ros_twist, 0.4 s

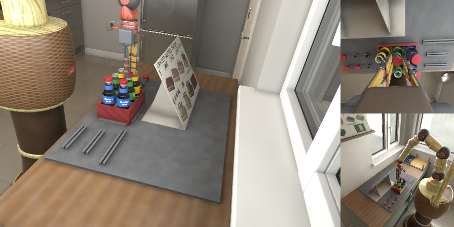R 482 -59 208, 1 0 -100, -10 -100 0, 31. Base. Camera 747 -1034 649, -7 84 -53, 99 14 9

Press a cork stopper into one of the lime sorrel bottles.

twist: {linear: {x: -0.003, y: -0.001, z: -0.022}, angular: {x: 0.00, y: 0.00, z: 0.00}}
gripper: {position: 0.000}
cmd_vel: {linear: {x: 0.000, y: 0.000}, angular: {z: 0.000}}
